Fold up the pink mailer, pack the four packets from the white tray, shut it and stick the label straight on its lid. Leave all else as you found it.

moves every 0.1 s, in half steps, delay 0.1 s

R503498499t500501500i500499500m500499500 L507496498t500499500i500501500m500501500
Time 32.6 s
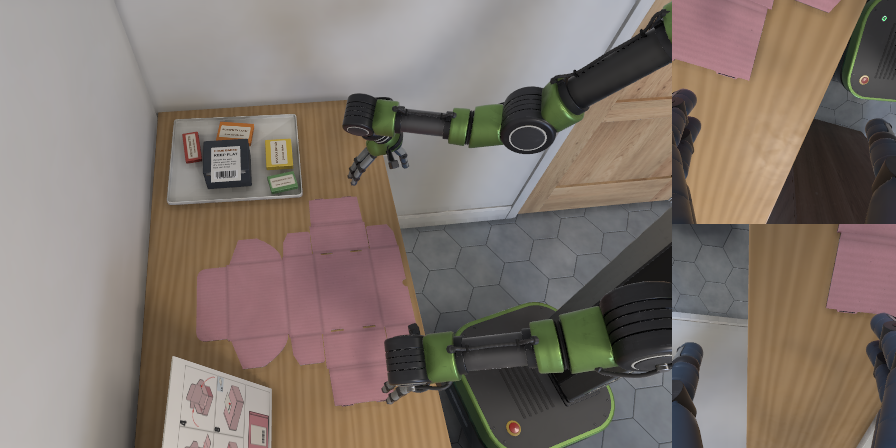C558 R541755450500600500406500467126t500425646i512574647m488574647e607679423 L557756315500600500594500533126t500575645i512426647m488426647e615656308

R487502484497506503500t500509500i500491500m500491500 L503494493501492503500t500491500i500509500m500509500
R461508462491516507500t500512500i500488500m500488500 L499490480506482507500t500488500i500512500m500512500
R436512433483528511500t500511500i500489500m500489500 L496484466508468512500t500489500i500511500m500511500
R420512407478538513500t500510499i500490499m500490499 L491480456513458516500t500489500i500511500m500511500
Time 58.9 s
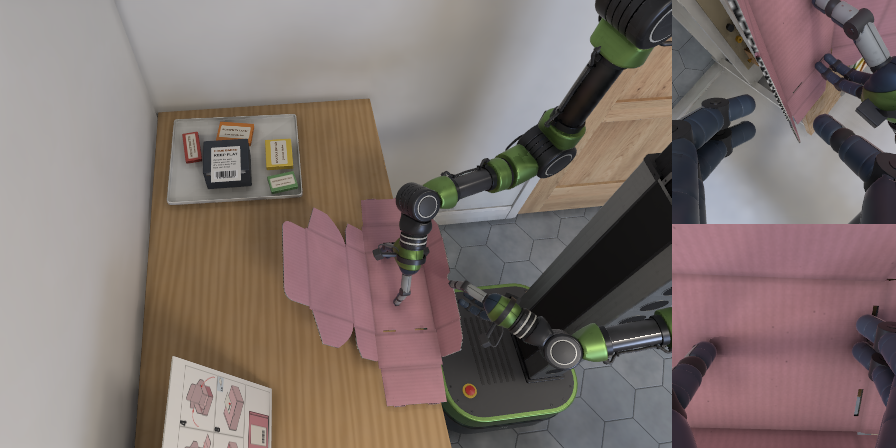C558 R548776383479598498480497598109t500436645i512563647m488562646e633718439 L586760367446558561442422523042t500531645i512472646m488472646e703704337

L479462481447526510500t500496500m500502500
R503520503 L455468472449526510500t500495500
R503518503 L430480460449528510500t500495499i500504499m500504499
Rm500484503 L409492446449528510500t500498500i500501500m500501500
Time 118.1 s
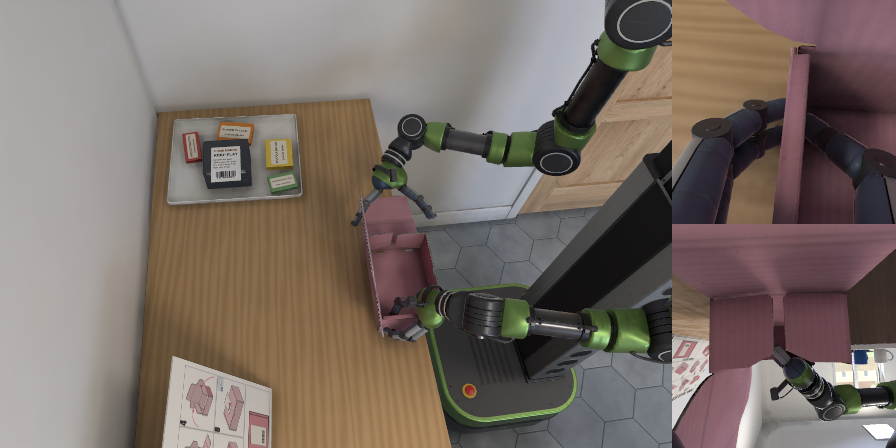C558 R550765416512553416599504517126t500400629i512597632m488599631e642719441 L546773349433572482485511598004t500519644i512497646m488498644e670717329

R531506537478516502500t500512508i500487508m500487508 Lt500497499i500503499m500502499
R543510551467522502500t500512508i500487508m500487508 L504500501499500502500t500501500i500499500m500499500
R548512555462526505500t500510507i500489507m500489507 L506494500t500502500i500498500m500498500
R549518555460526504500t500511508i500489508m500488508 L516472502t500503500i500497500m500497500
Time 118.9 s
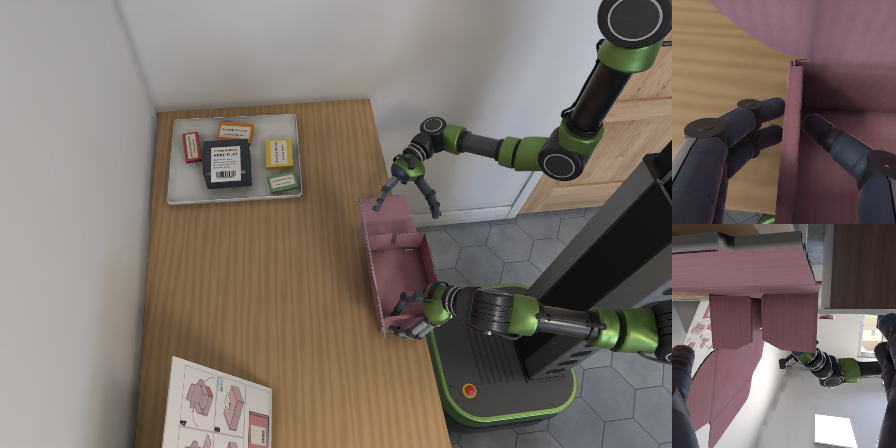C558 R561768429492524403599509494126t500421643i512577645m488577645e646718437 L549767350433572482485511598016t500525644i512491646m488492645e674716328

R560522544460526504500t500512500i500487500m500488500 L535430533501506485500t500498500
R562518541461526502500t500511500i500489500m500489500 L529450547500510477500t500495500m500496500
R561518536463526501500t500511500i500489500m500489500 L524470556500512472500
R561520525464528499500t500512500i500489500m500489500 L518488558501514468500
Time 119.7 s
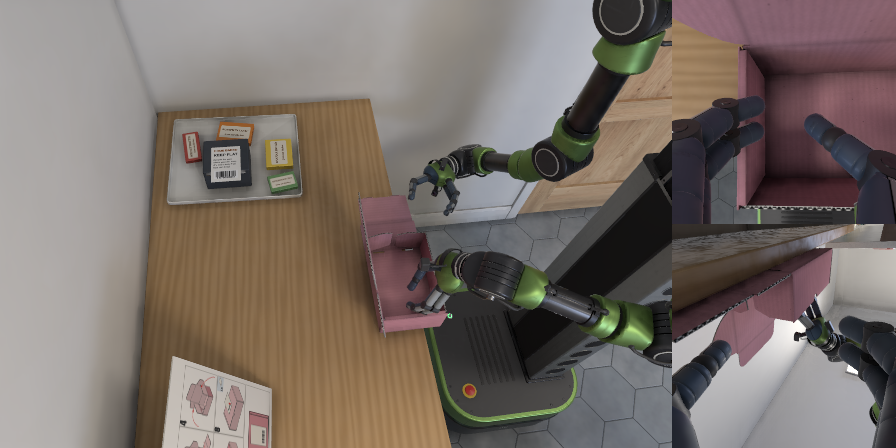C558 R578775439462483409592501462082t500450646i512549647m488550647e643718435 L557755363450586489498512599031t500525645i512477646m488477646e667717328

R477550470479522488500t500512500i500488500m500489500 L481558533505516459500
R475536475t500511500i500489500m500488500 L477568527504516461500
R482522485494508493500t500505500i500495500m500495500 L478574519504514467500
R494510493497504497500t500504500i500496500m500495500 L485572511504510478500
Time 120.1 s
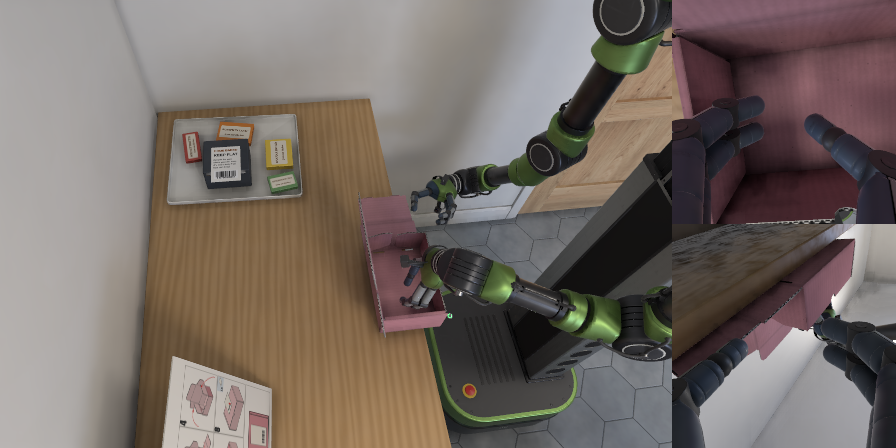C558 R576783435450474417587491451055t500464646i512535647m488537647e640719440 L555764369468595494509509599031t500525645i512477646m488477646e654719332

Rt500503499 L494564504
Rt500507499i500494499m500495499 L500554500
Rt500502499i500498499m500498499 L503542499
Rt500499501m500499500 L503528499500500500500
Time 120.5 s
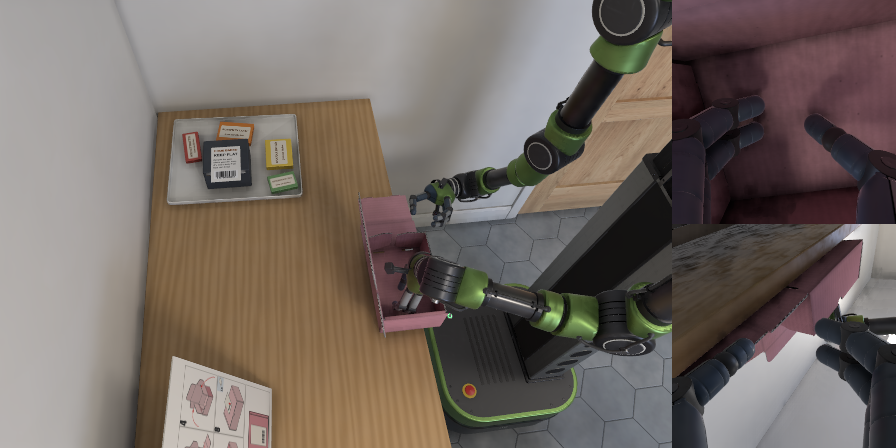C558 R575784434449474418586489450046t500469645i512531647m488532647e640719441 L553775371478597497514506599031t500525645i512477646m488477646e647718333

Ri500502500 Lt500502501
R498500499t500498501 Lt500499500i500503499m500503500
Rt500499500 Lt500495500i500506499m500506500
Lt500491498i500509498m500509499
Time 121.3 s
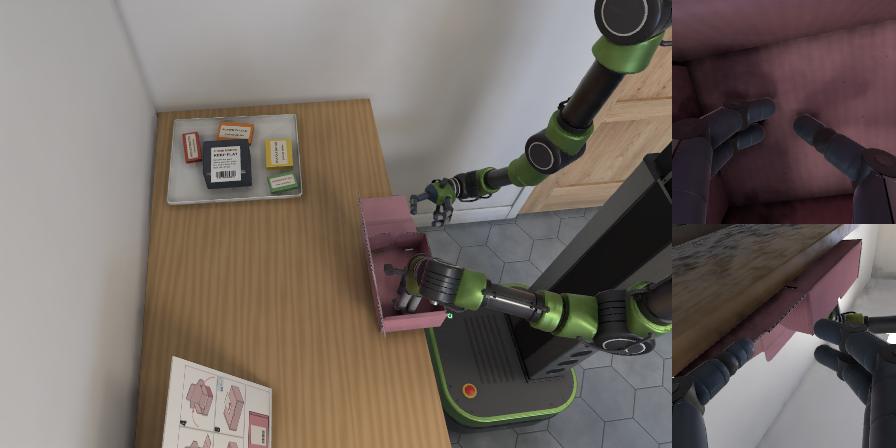C558 R576784434449474418586489450046t500468646i512531646m488531647e640719441 L553776370477597497514507599016t500515642i512486644m488478644e646718334

Lt500505502i500495501m500502502
R499498502 Lt500506502i500495501m500501502
Lt500507503i500496501
Lt500508503i500497501m500500503
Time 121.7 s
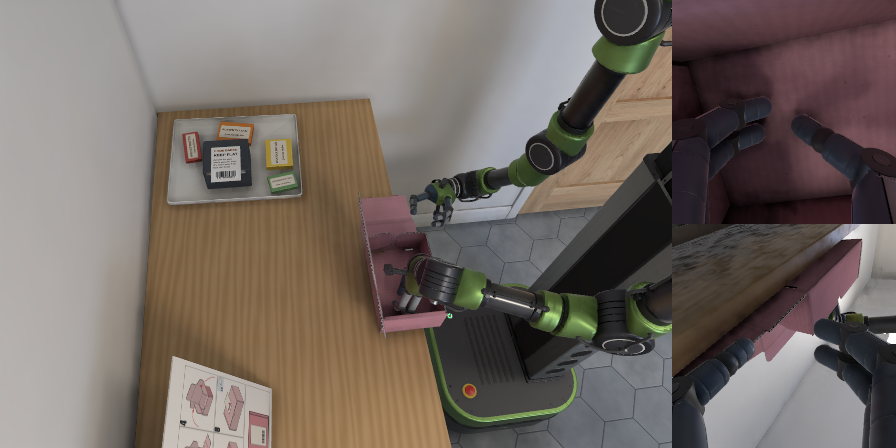C558 R576784434449474418586489450046t500468646i512531646m488531647e640719440 L553776370477597496514507599017t500514642i512482645m488478644e646718334

Li500498501
Lt500509504i500498501m500499503
Lt500509503
R492498499500498500500
R477498500500496500500 Li500499500
R461498500
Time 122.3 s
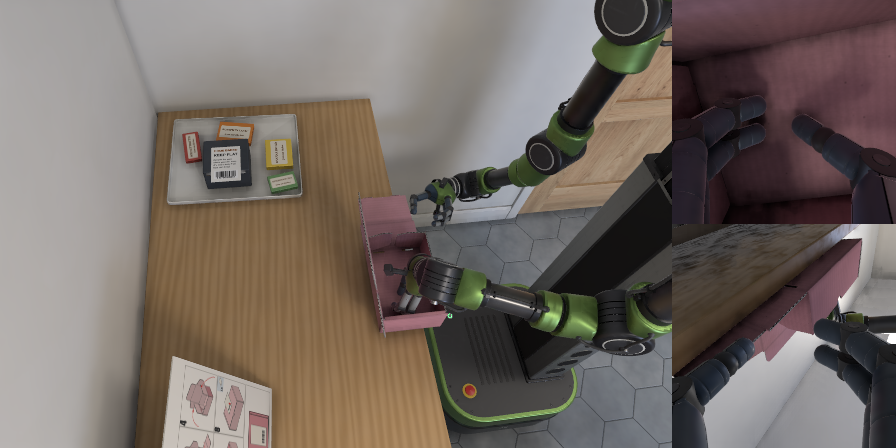C558 R576784434449474418586489450046t500468646i512531646m488531647e640719440 L553776370477597496514507599019t500515642i512478647m488479644e646718334

R451498499 Lt500509503
R458484499506494502500
R471458502512484507500
R485442505521474512500
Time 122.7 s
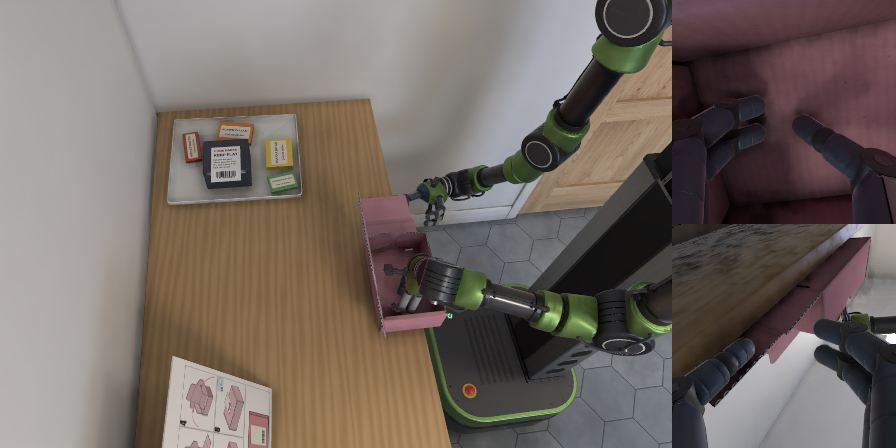C558 R569783434451474417587490452047t500468646i512531646m488531647e638719443 L553776370477597496514507599020t500515642i512477647m488479644e646718334

R493438508528466515500
R495444509531460518500
R495450507533458519500
R496452500535456520500
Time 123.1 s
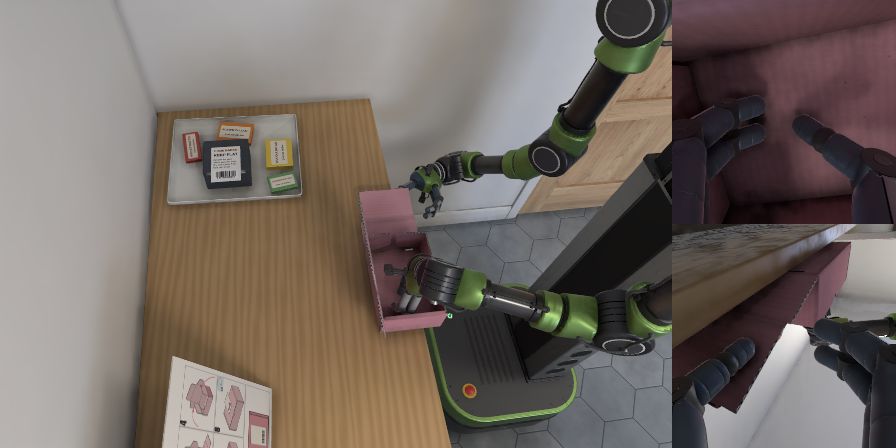C558 R568774435467483407594502466046t500468646i512531646m488531647e641719440 L553776370477597496514507599020t500515642i512477647m488479644e646718334

R496450494535456520500
R498448489537456521500
R498448482536456522500
R497448475538456523500
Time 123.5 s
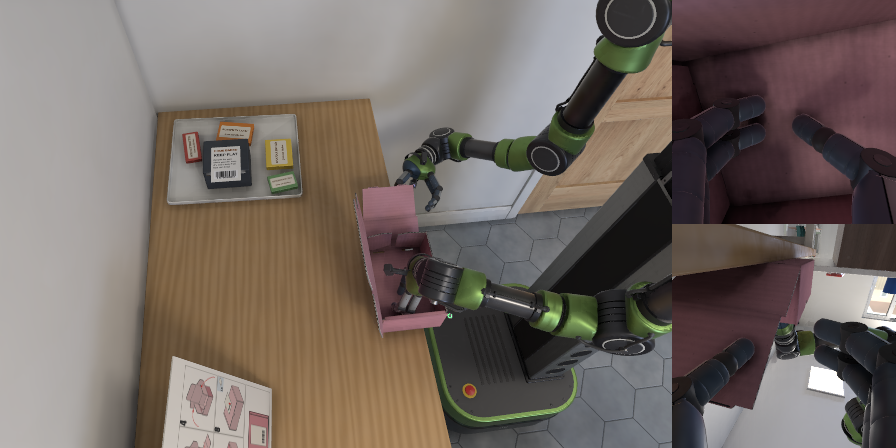C558 R568767434491500400598516491047t500467646i512531646m488531647e640719440 L553776370477597496514507599020t500515642i512477647m488479644e646718334

R493450467538456523500
R490452460539458521500t500501500
R486454452539458521500
R483458449539460521500
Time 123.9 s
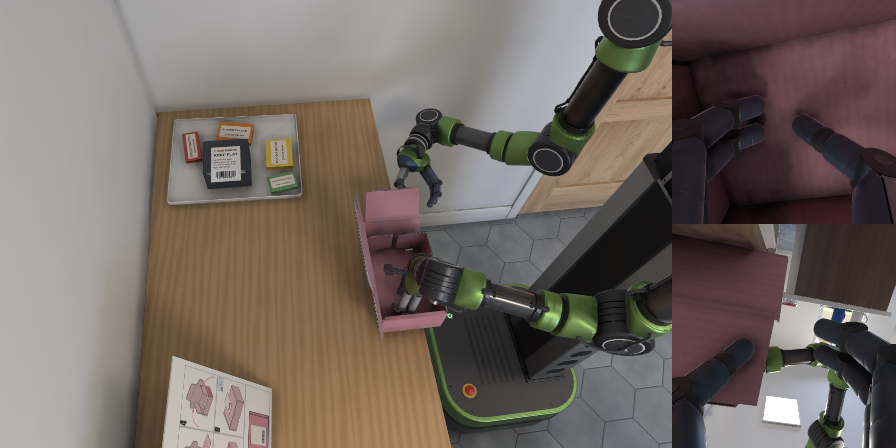C558 R568759430514522403594527520047t500468646i512531646m488531647e641719440 L553776370477597496514507599020t500515642i512477647m488479644e646718334

R481462448537462521500
R481466450537464521500
R481470454535464520500
R480474456535466520500t500499500
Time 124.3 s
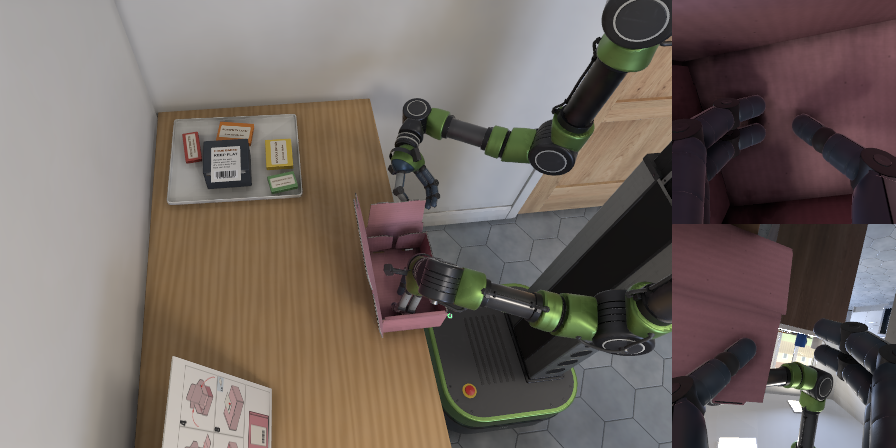C558 R565754422530544415584530545045t500469645i512531646m488531647e640719441 L553776370477597496514507599020t500515642i512477647m488479644e646718334

R482478457533468519500t500498500
R482482459533470521500
R483488461530472527500
R483494466528476532500t500498500
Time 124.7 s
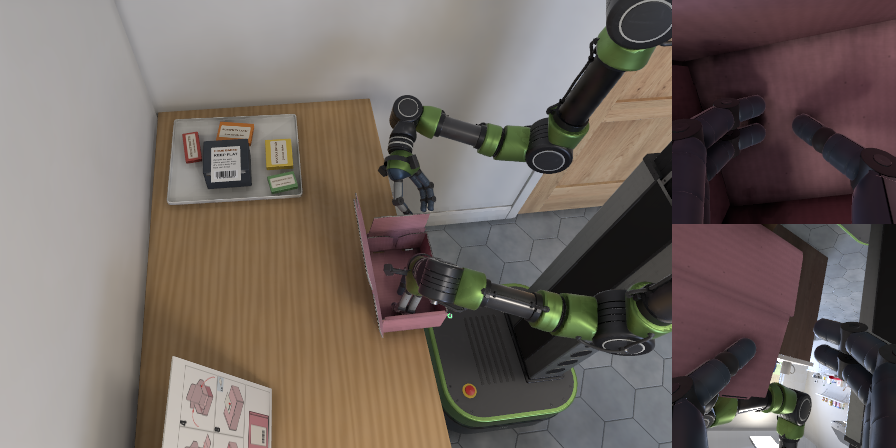C558 R563751416538561430572528563045t500469645i512531646m488531647e637719442 L553776370477597496514507599020t500515642i512477647m488479644e646718334

R484500468527480536500
R486502469525482540500
R488504470525484542500
R488506470524484543500
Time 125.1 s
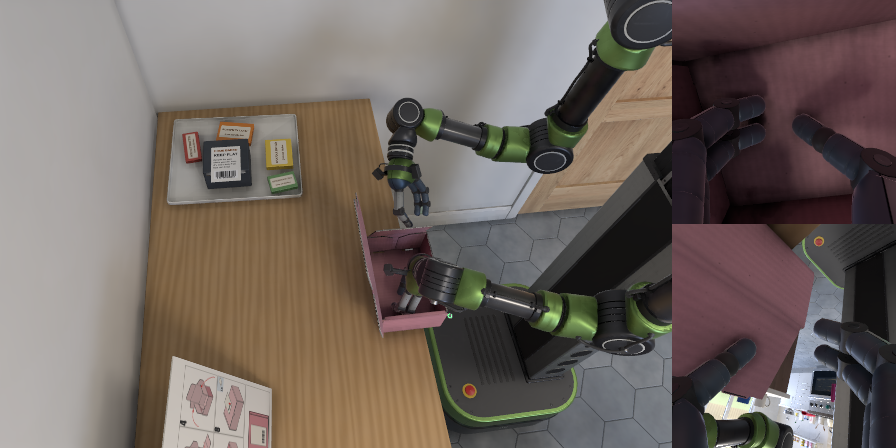C558 R560750411533579448556528578045t500469645i512531646m488531647e636719442 L553776370477597496514507599020t500515642i512477647m488479644e646718334

R487508472522484543500t500496501
R485510473522484543500
R483514476521484545500
R484516479520484544500t500496501
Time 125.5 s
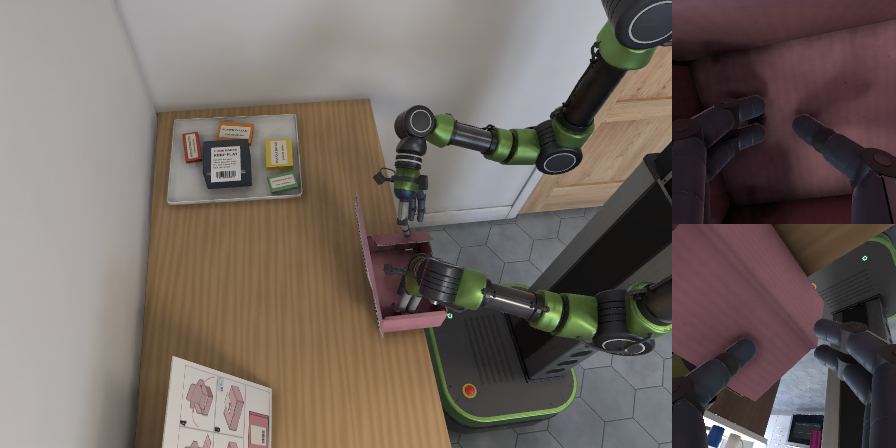C558 R558751407517591462542529586045t500469645i512531646m488531647e641719441 L553776370477597496514507599020t500515642i512477647m488479644e646718334

R486520482519484546500
R484520481519484546500
R483522483519484546500
R483522483519484546500t500498500
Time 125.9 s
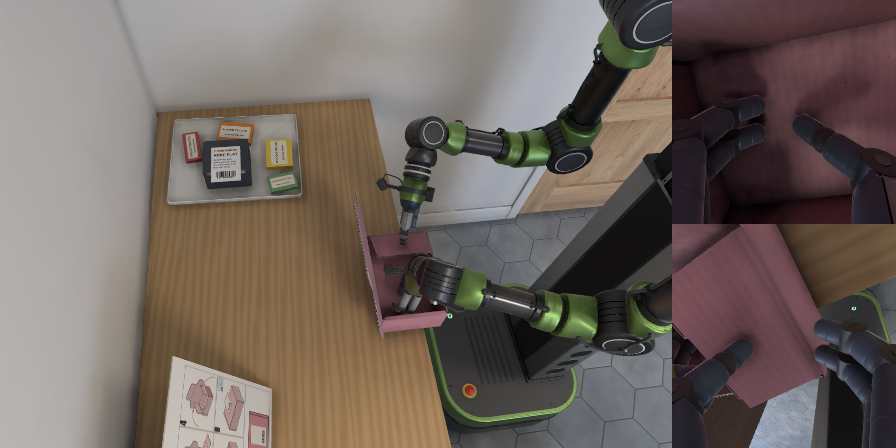C558 R555754404497596473527527592048t500467646i512531646m488531647e646718442 L553776370477597496514507599020t500515642i512477647m488479644e646718334

R482524485519484546500
R479526488519484546500t500499500
R478530490517484545500t500501500
R478532491517484545500t500503499i500499500m500498499
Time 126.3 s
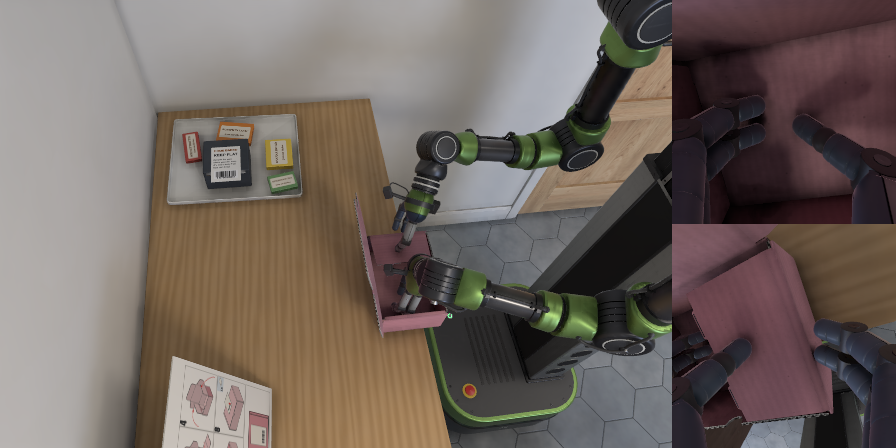C558 R551758401475595481513522597049t500465646i512531646m488531647e652718444 L553776370477597496514507599020t500515642i512477647m488479644e646718334

R478532491519484546500t500507499i500496500m500495499
R476532491518484548500t500510498i500493499m500492499
R475532493518484548500i500495499m500494499
R472532494518486548500t500505499i500496499m500493499
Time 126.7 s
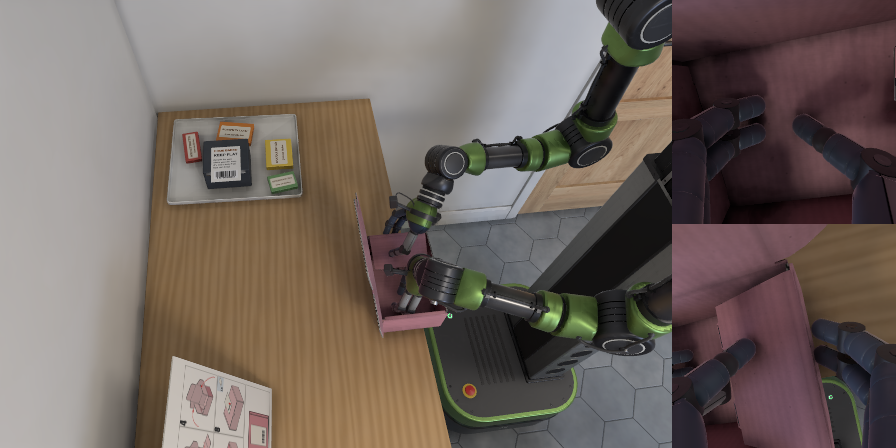C558 R547762400453587487499514599042t500470645i512528646m488530646e657717446 L553776370477597496514507599020t500515642i512477647m488479644e646718334

R470530495518486548500t500501500i500498500m500495499
R474526494515488538500t500498501i500500501m500497500
R482518497510492525500t500497501
Rt500497501m500499500
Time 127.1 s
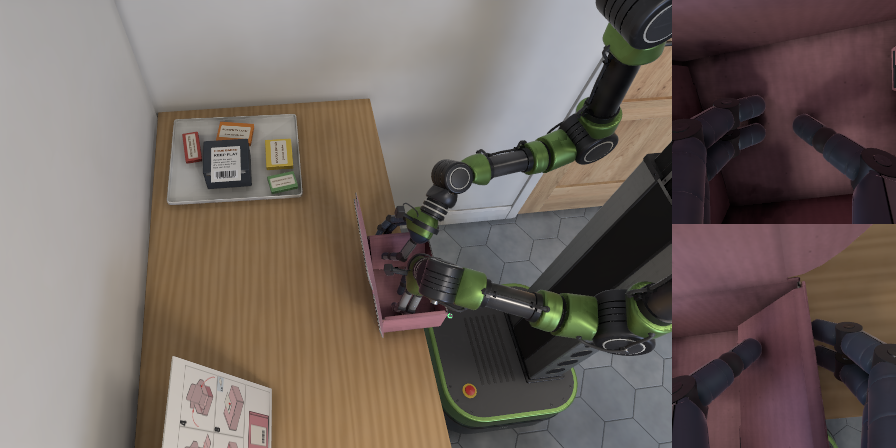C558 R543766399433574491489503599037t500473644i512527646m488528646e660716448 L553776370477597496514507599020t500515642i512477647m488479644e646718334

Ri500499500m500499500
Ri500500499m500500501
R496504499
Rt500499500
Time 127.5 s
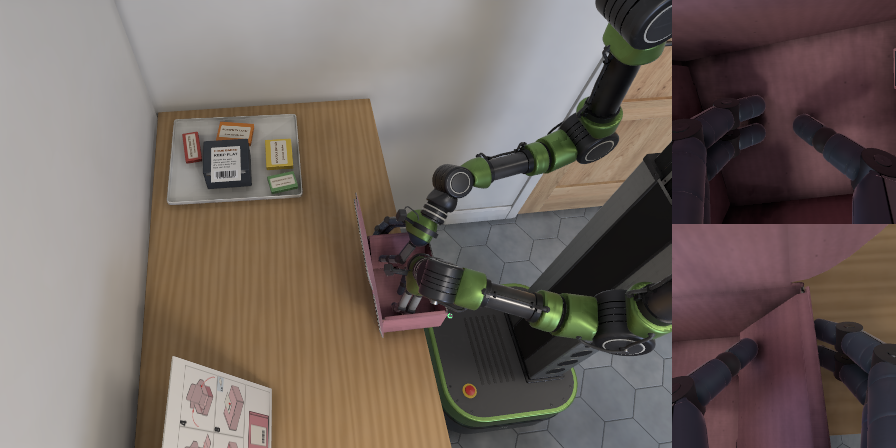C558 R542767399429570491487500599041t500470645i512528646m488529647e660716448 L553776370477597496514507599020t500516642i512477647m488479644e646718334

R496506500500500496500t500504499i500495499m500496499
R493510506500500489500t500513497i500489498m500489497
R492514510502502484500t500521494i500483496m500483495
R491518514502502479500t500521493i500483496m500483495
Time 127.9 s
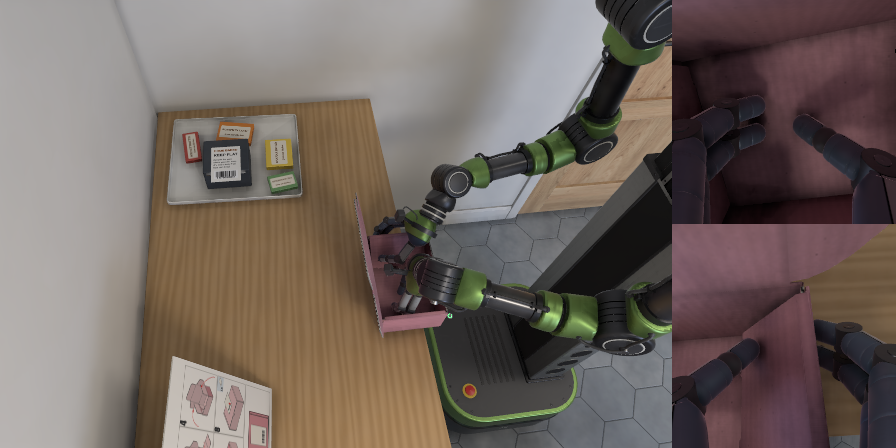C558 R542768400431572491487500599034t500474644i512526645m488526646e659716448 L553776370477597496514507599020t500516642i512477647m488479644e646718334

R492520514502502477500t500518494i500482495m500482495
R495524513503502475500i500483495m500483495
R496522511502500479500i500485496m500485496
Rt500512497
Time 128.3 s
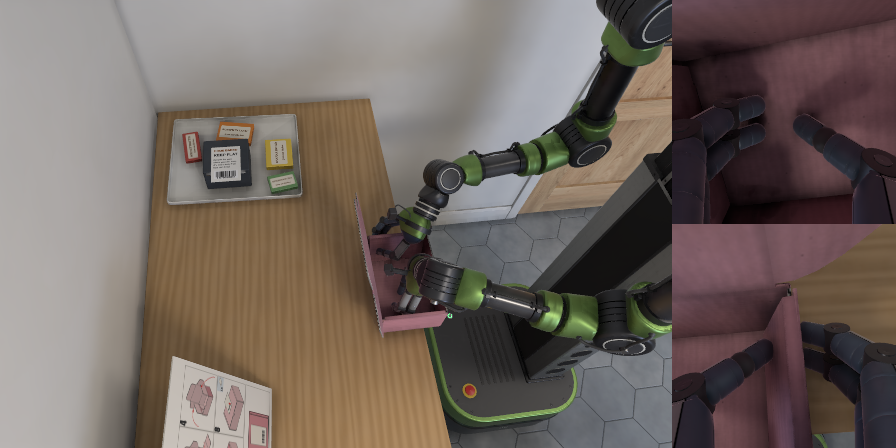C558 R541769402439579493488500599016t500484641i512517643m488517644e656717446 L553776370477597496514507599021t500516642i512477647m488479644e646718334

Rt500514495i500488497
R498522506501502492500
hold
R498522506
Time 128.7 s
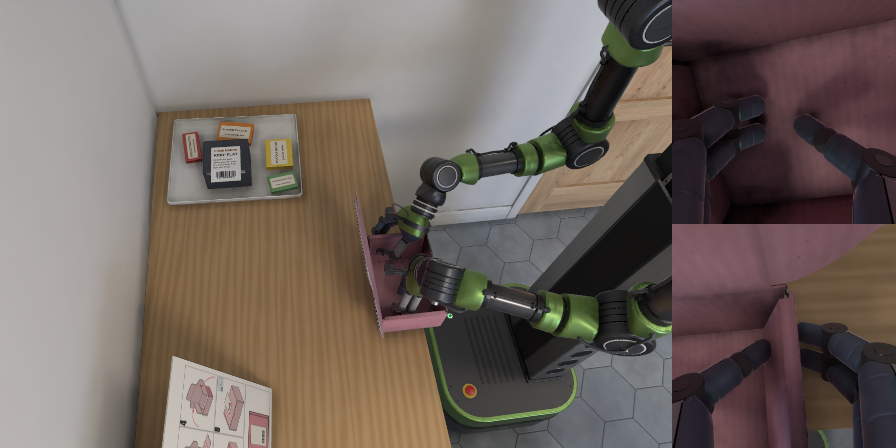C558 R541769402441581493488500599016t500483642i512516643m488516644e654717445 L553776370477597497514507599021t500516642i512477647m488479644e646718334

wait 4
R498518506
R498514506
R498512506
hold
hold
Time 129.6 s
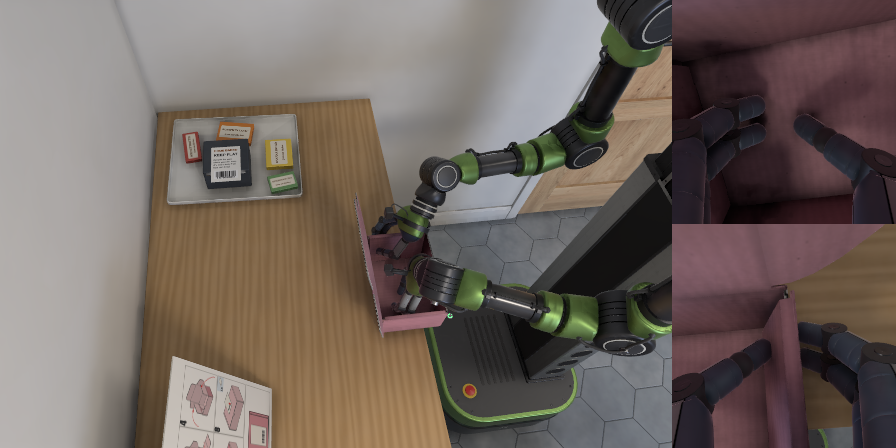C558 R541769402442581493488500599015t500484642i512516644m488516644e654718445 L553776370477597497514507599021t500516642i512477647m488479644e646718334

hold
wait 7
R497502501500500500500
hold
hold
